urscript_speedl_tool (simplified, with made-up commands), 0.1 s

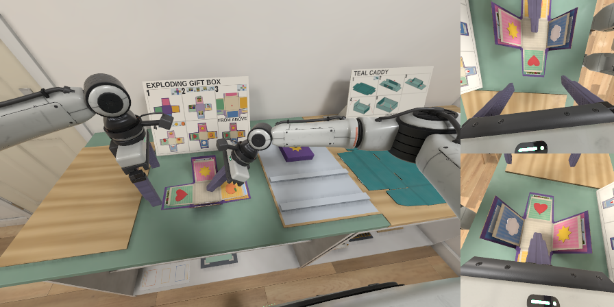R -66 477 310, -57 82 -7, -14 -1 99, 0. L -219 387 272, -1 100 0, 33 0 -94, 128. Base. Head -10 45. Camera 506, 0 71 71, 100 0 0

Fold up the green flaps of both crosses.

right: speedl(in_tool([0.000, 0.000, 0.000, 0.00, 0.00, 0.00]), a=5)
right: rq_move(255)
left: speedl(in_tool([0.004, -0.041, 0.169, -0.01, -0.04, 0.56]), a=5)
left: rq_move(0)
set_base([0.000, 0.000, 0.00])
set_head([0.00, 0.00])
